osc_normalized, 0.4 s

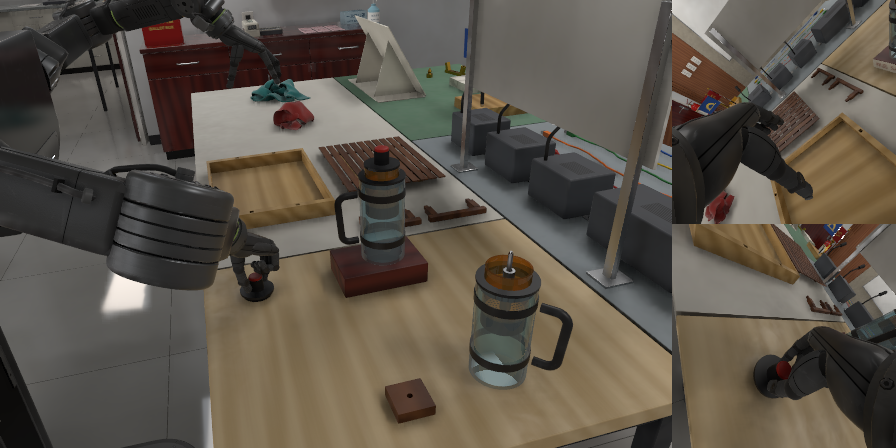R 405 -25 827, 0 0 -100, 78 63 0, 14, tips 13 21 105, 13 59 105, 6 37 62, -8 34 55, -18 33 50. L 468 348 1082, 0 0 -100, -100 0 0, 81, tips 13 10 103, 18 -89 104, 3 -90 105, -11 -90 102, -24 -88 86. Base. Camera 391 -799 1328, 18 87 -47, 97 -23 -5

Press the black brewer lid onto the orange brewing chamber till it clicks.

[0.000, 0.000, 0.000, 0.000, 0.000, 0.000, 1.00, 0.002, 0.036, -0.011, -0.001, -0.031, -0.004, 0.000, 0.000, 0.000, 0.000, 0.000, 0.000, 0.000, 0.000, 0.000, 0.000, 0.000, 0.000, 0.000, 0.000, 0.000, -1.00, 0.000, 0.000, 0.000, 0.000, 0.000, 0.000, 0.000, 0.000, 0.000, 0.000, 0.000, 0.000, 0.000, 0.000, 0.000, 0.000, 0.000, 0.000]
